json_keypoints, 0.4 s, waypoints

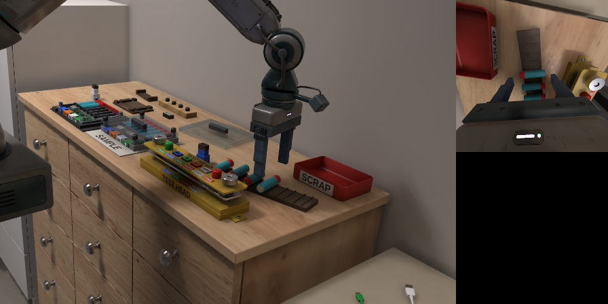R 527 -325 963, 0 0 -100, -98 -19 0, 79. Base. Camera -175 -922 1336, 65 67 -36, 74 -67 7
{"arm": {"points": [526.2, -325.3, 1083.4, 574.9, -315.7, 963.6, 478.1, -334.0, 963.2]}, "base": [0.0, 0.0, 0.000]}

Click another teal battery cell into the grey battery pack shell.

{"arm": {"points": [525.7, -323.5, 1056.5, 574.0, -313.6, 936.7, 478.2, -332.6, 936.3]}}
